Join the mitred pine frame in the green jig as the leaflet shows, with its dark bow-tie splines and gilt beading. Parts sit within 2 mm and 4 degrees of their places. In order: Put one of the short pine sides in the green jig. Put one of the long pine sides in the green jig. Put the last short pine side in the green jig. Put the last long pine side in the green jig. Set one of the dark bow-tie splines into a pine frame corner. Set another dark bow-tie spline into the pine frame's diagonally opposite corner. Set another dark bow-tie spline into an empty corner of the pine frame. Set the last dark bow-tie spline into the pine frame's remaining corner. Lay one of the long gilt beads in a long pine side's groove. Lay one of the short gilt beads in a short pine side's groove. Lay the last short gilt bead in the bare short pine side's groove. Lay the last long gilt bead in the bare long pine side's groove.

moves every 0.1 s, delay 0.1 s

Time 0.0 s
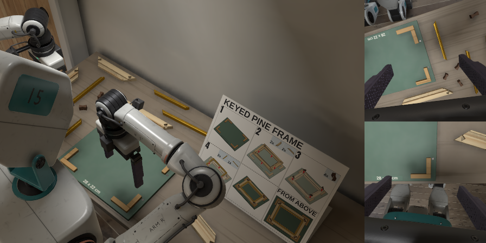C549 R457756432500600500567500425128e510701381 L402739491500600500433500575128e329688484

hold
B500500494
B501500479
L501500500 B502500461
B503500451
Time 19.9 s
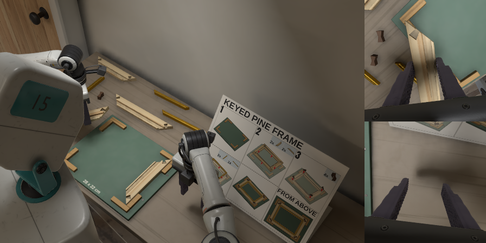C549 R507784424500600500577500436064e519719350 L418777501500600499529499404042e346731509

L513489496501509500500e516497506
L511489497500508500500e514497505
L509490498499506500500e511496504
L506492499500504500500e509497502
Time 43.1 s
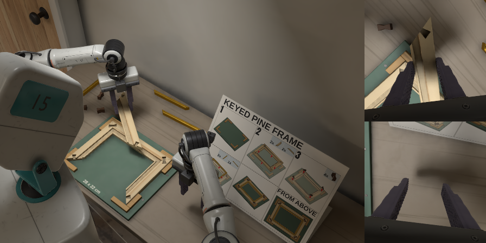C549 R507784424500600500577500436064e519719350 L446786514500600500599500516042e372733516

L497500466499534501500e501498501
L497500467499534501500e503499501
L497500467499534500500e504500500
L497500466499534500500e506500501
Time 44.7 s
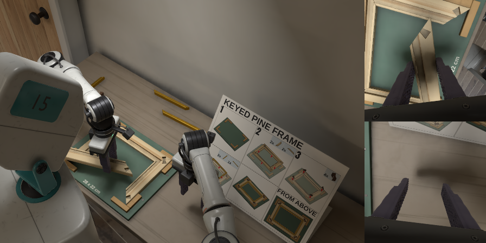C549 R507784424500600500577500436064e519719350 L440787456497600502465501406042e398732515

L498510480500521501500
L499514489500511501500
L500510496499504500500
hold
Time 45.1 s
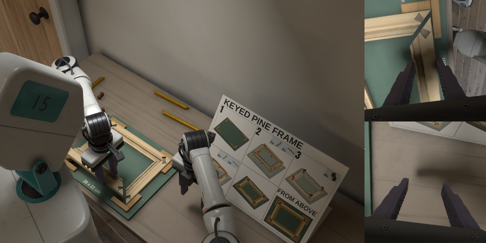C549 R507784424500600500577500436064e519719350 L439791447497600502436500423042e407736512

hold
hold
L503502498
L506504496
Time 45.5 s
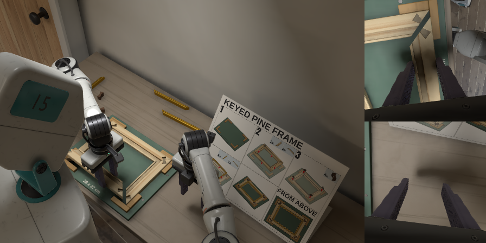C549 R507784424500600500577500436064e519719350 L439792447497600502436500423042e407736512

L504506497501500500500
L501508499502500501500
L500508500
L500508500501500501500
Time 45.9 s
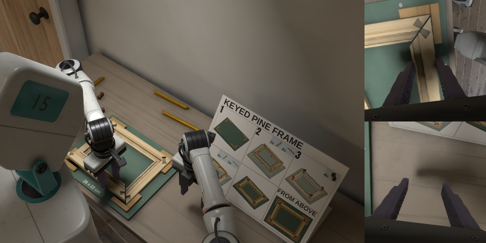C549 R507784424500600500577500436064e519719350 L441795446496600504436500423042e410738510

L501507500
L501505499
L502502497
L502501496
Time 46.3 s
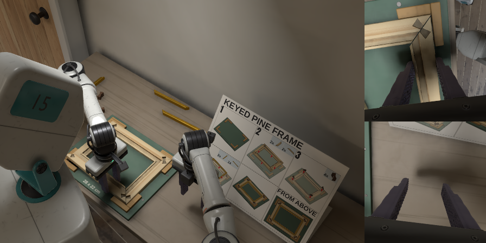C549 R507784424500600500577500436064e519719350 L441798446496600504436501423042e411739510

L501501498499500499500
L500502500498500498500
L500503500498500498500
L500503500498500498500
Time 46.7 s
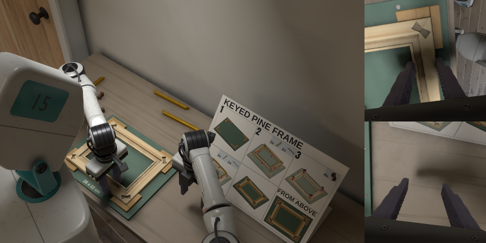C549 R507784424500600500577500436064e519719350 L441798445498600502436500423042e409740510

L500502500498500498500
L499502500499500498500
L499502500
L499502500
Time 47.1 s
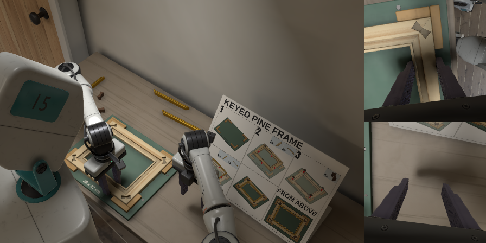C549 R507784424500600500577500436064e519719350 L441799445501600500437501423042e407741511

L500502500
L500502500499500500500
hold
hold
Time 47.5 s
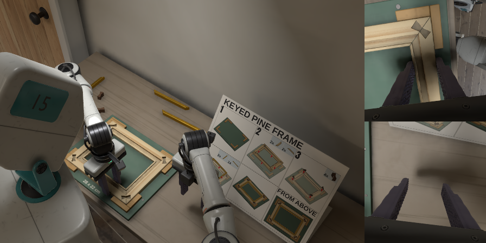C549 R507784424500600500577500436064e519719350 L441800445500600500437500423042e407741511

L500498500
L500493500
L499487500
L499484501
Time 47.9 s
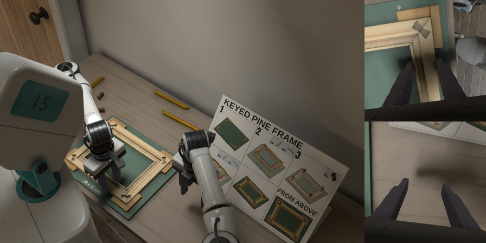C549 R507784424500600500577500436064e519719350 L441797445501600499436500423042e406739512

L498486502501500501500
L497490503502500502500
L497494504502500502500
L496497504501500502500
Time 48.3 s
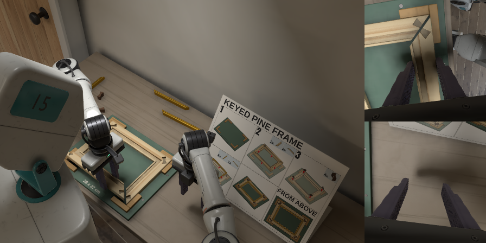C549 R507784424500600500577500436064e519719350 L440792446499600501436500423042e407737512

L497499503
hold
L500500500
hold
hold
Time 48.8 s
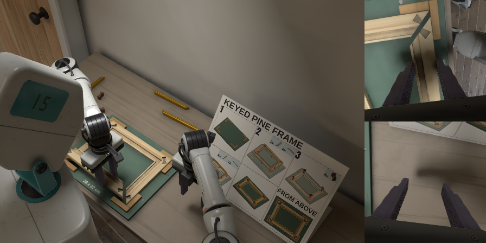C549 R507784424500600500577500436064e519719350 L439792447498600502436500423042e406736512

L503502498e504496498
L505505496e508500496
L504507497501500501500e509503496
L501508500502500502500
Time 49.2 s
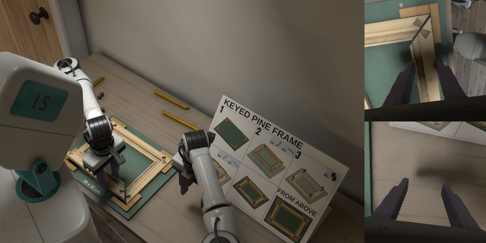C549 R507784424500600500577500436064e519719350 L440793446498600502436500423042e408736511

L500507500
L500508500501500501500
L501507499
L501505499
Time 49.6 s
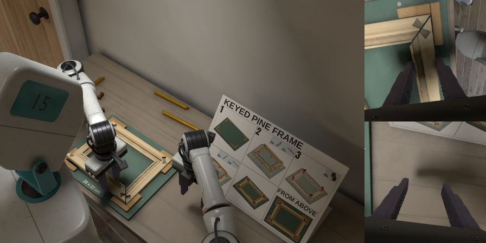C549 R507784424500600500577500436064e519719350 L441797446495600504436500423042e411738510

L501502498
L502501497
L502501498499500499500
L500502499498500498500
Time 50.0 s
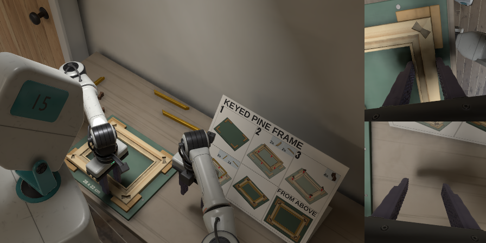C549 R507784424500600500577500436064e519719350 L441798445496600504436500423042e411739510

L500503499498500497500
L500503500498500497500
L500502500498500498500
L499502500499500499500
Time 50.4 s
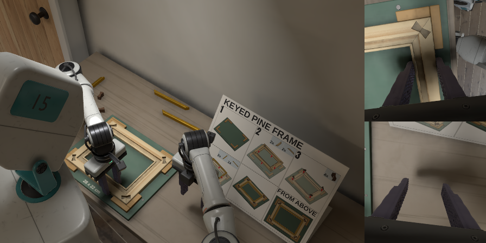C549 R507784424500600500577500436064e519719350 L441799445500600500436500423042e407740511

L499502500
L500502500
L500502500
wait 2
L500498500
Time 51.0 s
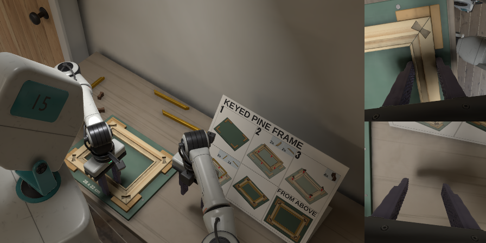C549 R507784424500600500577500436064e519719350 L441800445500600500437500423042e407740512

L500493500
L500487500
L500484500
L500486500
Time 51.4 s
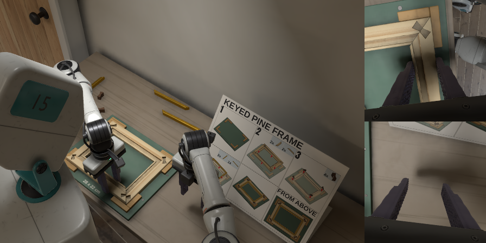C549 R507784424500600500577500436064e519719350 L441795445501600500436500423042e407737512

L500489500
L500493500
hold
hold
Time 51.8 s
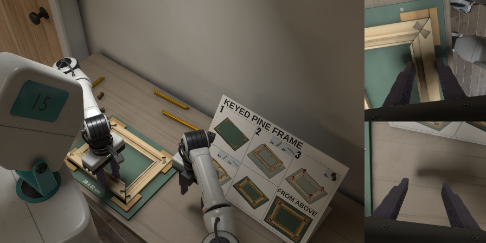C549 R507784424500600500577500436064e519719350 L441792445501600500436500423042e408736512

hold
L499503502501500501500
L498505504502500503500
L499506503503500503500
L500508500503500503500
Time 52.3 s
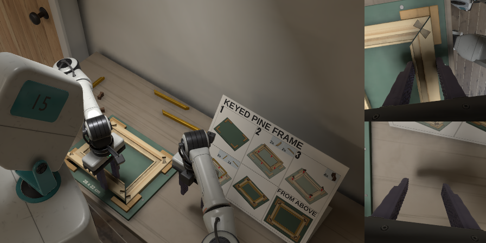C549 R507784424500600500577500436064e519719350 L441793446498600502437500423042e409736511

L500509499
L500508500
L500506500
L501505499
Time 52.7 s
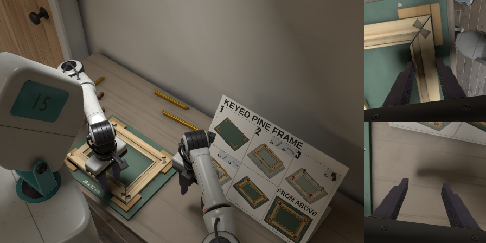C549 R507784424500600500577500436064e519719350 L441797446496600504437500423042e410738510

L502503497
L502501497
L501501498499500499500
L500502499498500498500
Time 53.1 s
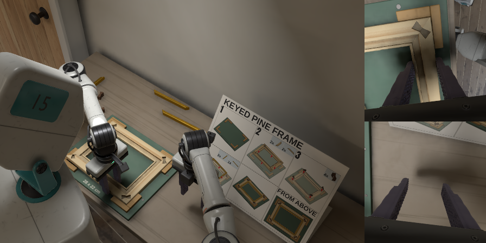C549 R507784424500600500577500436064e519719350 L441798445496600504436501423042e411739510

L500503499498500498500
L500503500498500498500
L500503500498500498500
L499502501499500498500
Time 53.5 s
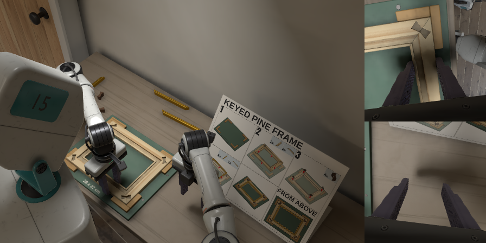C549 R507784424500600500577500436064e519719350 L441799445500600500437500423042e407740511

L499502500
L500502500
hold
hold
L500500500
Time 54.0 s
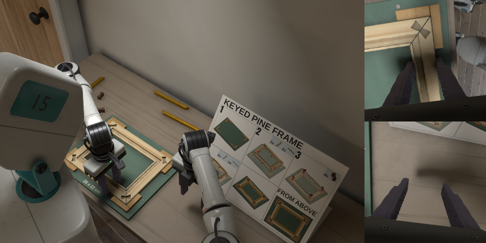C549 R507784424500600500577500436064e519719350 L441800445501600500437500423042e406740512

hold
hold
hold
L500500500500500500522
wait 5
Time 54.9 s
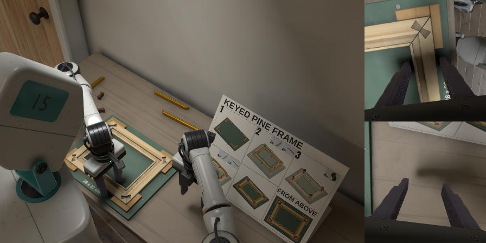C549 R507784424500600500577500436064e519719350 L441800445501600500437501423064e406740512

hold
hold
L500492500
L499483502
L495474510501496502500
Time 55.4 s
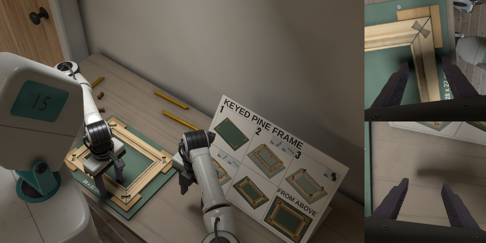C549 R507784424500600500577500436064e519719350 L441796445501600500437501423064e406738512

L490468520503492505482
Re500499500 L484467531506487509500e482465506
L479470539507484511500e473457505
L477473543506482513500e467460503
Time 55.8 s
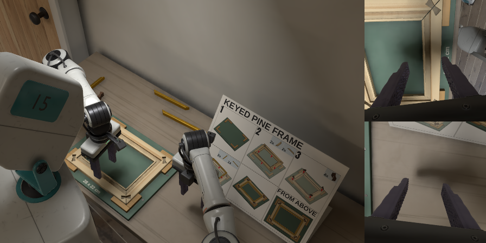C549 R507784424500600500577500436064e519719350 L434782458489599506452500412046e398724514

L476475543506482514500e468467501
L477478540505483513500e472473498
L479481536504484512500e476478497
L484485529503488510500e483483497
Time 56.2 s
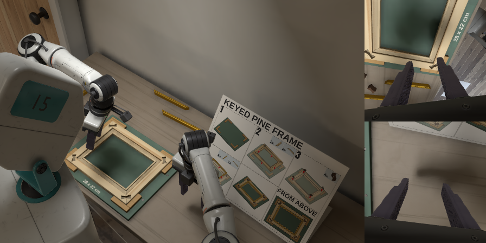C549 R507784424500600500577500436064e519719350 L424772476468594507477499403046e384712514

L490490520502492507500e491488497
L495495510502496504500e497493498
hold
hold
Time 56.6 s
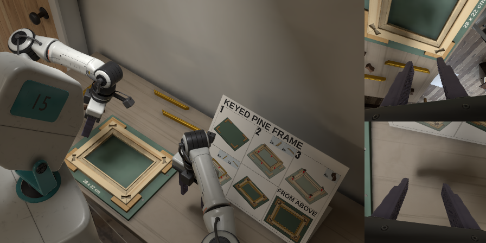C549 R507784424500600500577500436064e519719350 L421769482461592506485500401046e381709513

L500500500
L500500500500500500500 B499500501
B494500511
B484500528
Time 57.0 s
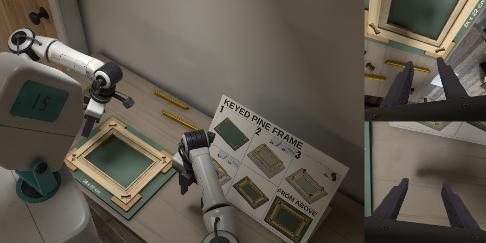C549 R506784425499600500578500437064e518719351 L420769481461592505486500401046e379709512

R498499501 L498500500 B474499543
B470499550
B473499546
B481499532
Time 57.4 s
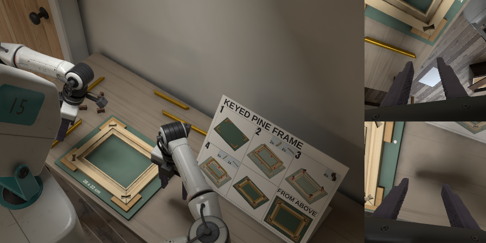C549 R488784433500600500586500449064e512719361 L395769476461592500500500400046e351709501

R502501500 B492499514
R502501499 L502500500
hold
hold
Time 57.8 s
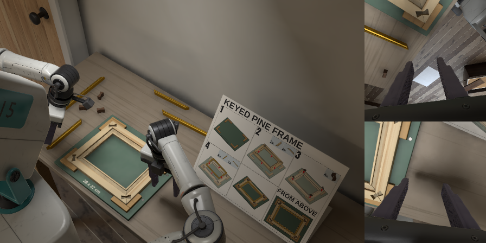C549 R486784433500600500587500451064e511719362 L392769475461592499502500400046e347709499

hold
L500500500
hold
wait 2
R506500493 L493504507500494498500e484503498
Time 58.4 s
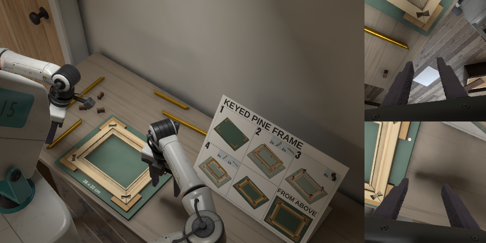C549 R486784433500600500587500451064e511719362 L392769475461592499502500400046e347709499

R513500486 L485508515501488495500e465508495
R519499480 L476512523501481492500e449521491
R522499476 L469515531502475491500e439532485
R520500478 L465517537504472490500
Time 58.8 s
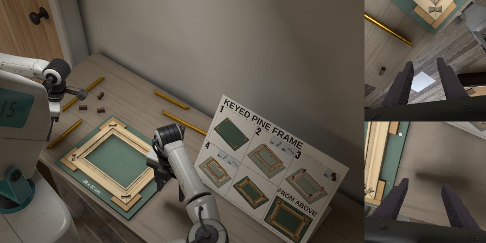C549 R492784426500600500587500451064e514719352 L384773483470595492525499403046e326718495

R515500483 L464518539506471490500
R508500491 L462519541507470491500
L462519542508469492500
L463519541508471493500
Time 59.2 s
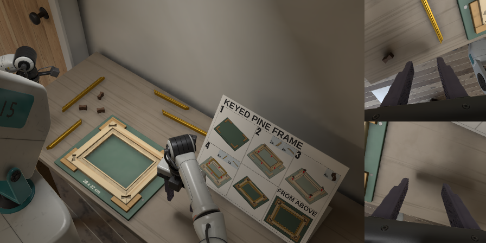C549 R498784420500600500587500451064e515720347 L368781500490599490566499424046e304736481

L467519537508474495500e476518472
L477519526507482497500e485508480
L487517515505490499500e490503487
L495510507e495500494
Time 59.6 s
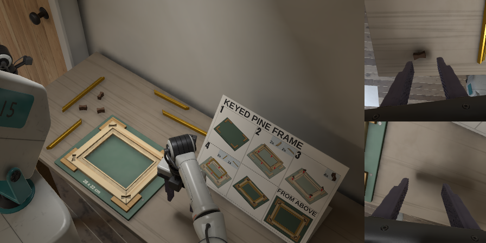C549 R498784420500600500587500451064e515720347 L356790514500600498587499450046e296742472

Le498500498
hold
L500500500
L500502500
